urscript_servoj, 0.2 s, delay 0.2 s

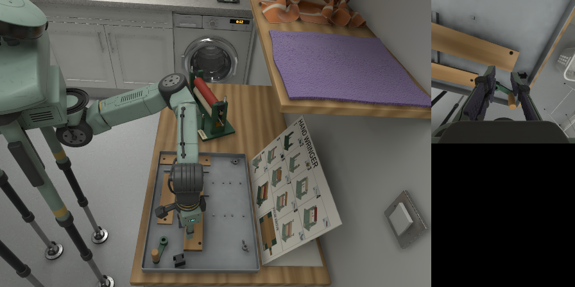R joints 6 110 87 100 -110 -90 -104, 491 -422 100, 0 1 -100, -3 -100 -1, 29. Torso joints 592. Base. Camera 371 -829 890, 29 64 -71, 93 -35 7
servoj([0.1015, 1.9168, 1.5128, 1.7366, -1.9280, -1.5763, -1.8214])
rq_move(193)
set_torso([0.592])
set_base([0.000, 0.000, 0.0000])

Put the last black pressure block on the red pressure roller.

servoj([0.2651, 1.8745, 1.5731, 1.6515, -1.8740, -1.5455, -1.8770])
